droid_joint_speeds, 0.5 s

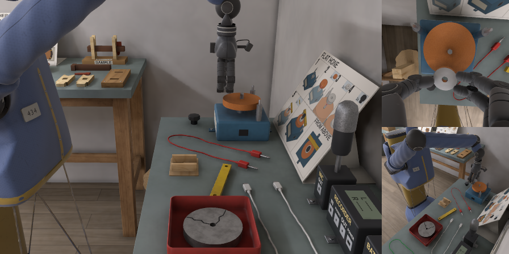R joints 131 -1 -111 89 -69 42 -98, 693 210 147, -1 0 -100, 15 -99 0, 41, tips 0 -34 160, 15 30 160, -15 28 160. Torso joints 466. Base. Camera 773 -1031 538, -14 91 -39, 99 15 0

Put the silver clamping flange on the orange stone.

[-0.03, -0.10, -0.14, -0.28, -0.01, 0.08, -0.22, 0.83, 0.000, 0.000, 0.000, 0.000, 0.000, 0.000, 0.000, 0.000, 0.000, 0.001, 0.000, 0.000, 0.000]
